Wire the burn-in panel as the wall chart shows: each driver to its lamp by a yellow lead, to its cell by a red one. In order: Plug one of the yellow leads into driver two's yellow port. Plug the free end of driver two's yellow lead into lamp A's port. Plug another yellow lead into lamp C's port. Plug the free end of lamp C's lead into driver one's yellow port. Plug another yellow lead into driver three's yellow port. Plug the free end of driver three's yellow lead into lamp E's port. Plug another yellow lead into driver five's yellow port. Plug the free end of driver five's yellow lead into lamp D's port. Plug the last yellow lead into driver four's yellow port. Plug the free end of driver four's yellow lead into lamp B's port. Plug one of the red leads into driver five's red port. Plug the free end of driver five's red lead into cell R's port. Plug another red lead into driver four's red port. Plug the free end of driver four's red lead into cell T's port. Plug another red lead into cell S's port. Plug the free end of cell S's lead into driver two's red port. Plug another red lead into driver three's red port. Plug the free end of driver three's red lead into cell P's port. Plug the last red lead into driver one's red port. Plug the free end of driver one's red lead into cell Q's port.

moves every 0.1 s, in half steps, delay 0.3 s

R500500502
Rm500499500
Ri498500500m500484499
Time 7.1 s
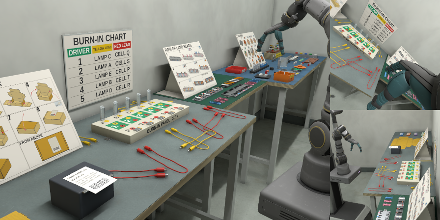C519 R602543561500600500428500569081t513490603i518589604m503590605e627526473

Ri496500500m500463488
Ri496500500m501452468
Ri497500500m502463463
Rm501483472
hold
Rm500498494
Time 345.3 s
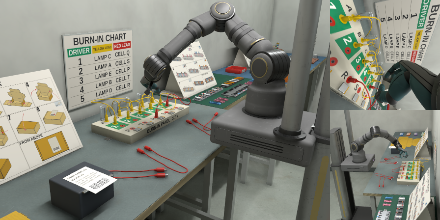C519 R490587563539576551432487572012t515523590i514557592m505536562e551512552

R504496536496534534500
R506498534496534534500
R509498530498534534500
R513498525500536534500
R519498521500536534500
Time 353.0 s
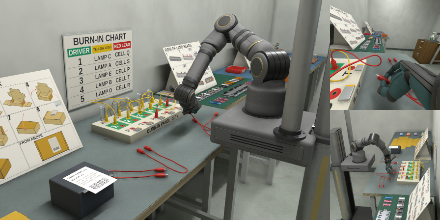C519 R526614573470578555586496551000t516532590i515552591m505538553e560523565

R499462480490478492500t500512493i502487493e528462493
R497458482485470489500t500511493i502488493
R497456486481464485500i502488494
R495456488481460483500
R494454492481458481500i502489494
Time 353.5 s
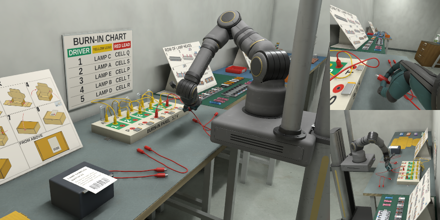C519 R526608569468581550581496558000t515532590i515551591m505538552e562520565

R494454494481458481500
R492450498483458479500
R492450500483458479500e569458475
R490452504485458479500e565468477
R488456507487458477500e557478483
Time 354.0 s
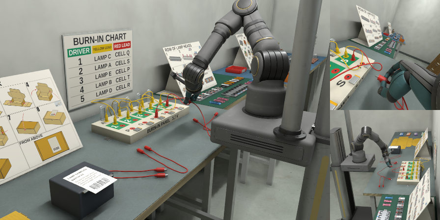C519 R525599566468591528560496580000t515532590i515551591m505538552e574507560

R485460511489458477500
R481462513491458476500t501510494
R477468517491458476500
R477472517493458474500
R473478521495458474500
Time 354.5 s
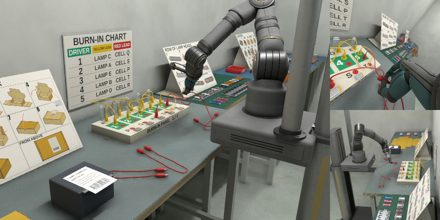C519 R523590566479597510532497595000t514532590i515551591m505538552e587500556

R471480523497458474500
R467486526499458474500
R465488528501458474500e485514515
R463494530501458474500
R462498532503460474500
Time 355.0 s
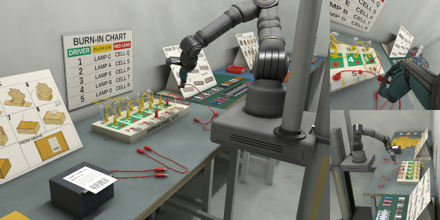C519 R518584570496600501501499600000t514532590i515551591m505538552e590500555

R462500534505460474500
R460500534507458476500
R462500534509458476500
R462500534509458476500
R462504532511458475500
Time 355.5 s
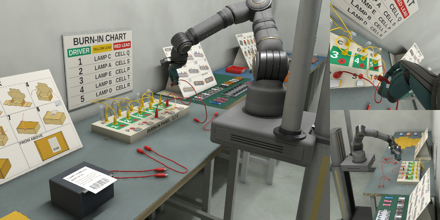C519 R511583577515599504470500595000t514532590i515551591m505538552e585503559

R464506532513458477500
R465508530515458479500e475518511
R467512530515460479500
R469516528517460481500
R471520525517460481500
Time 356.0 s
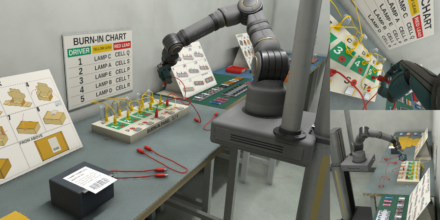C519 R503584584529594519442502582000t514532590i515551591m505538552e578506561

R477524521519458483500
R479526519519458483500
R485532515521458485500
R487536513521458487500e492516508
R491542510523458489500e494520510
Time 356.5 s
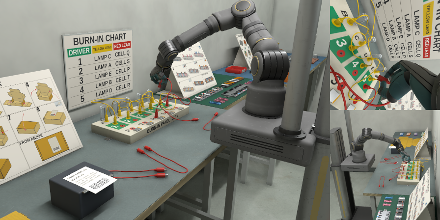C519 R497588590534585540421503561000t514532590i515551591m505538552e573510562

R492544508523458489500e495522512
R496546504526460491500e495520512
R500548502524460491500e497522514
R502548502524460493500
R504546500524462495500
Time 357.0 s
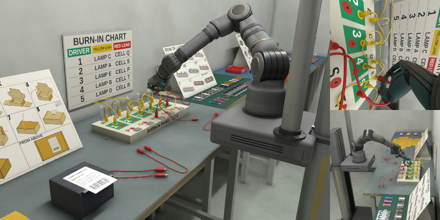C519 R494595594526573563406504534000t514532590i515551591m505538552e571513564

R504538500520470497500
R504532498514478499500
R502522500
R500514500
hold
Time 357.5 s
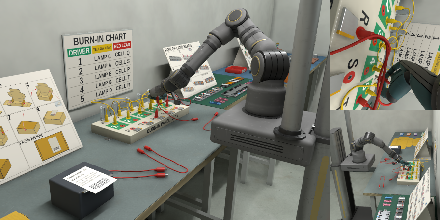C519 R494605594509560579400504508000t514532590i515551591m505538552e571518567

hold
R500500500
hold
hold
hold
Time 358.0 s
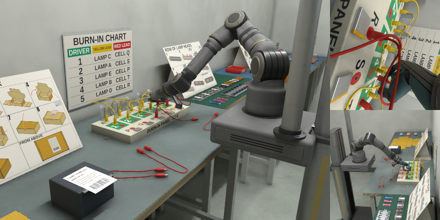C519 R494607594506558581400504505000t514532590i515551591m505538552e570520568

R500502498500500504500
R500506498500500510500
R500510496499500512500
R500512498498500510500
R500514498e504520510
R502514500
R502514500
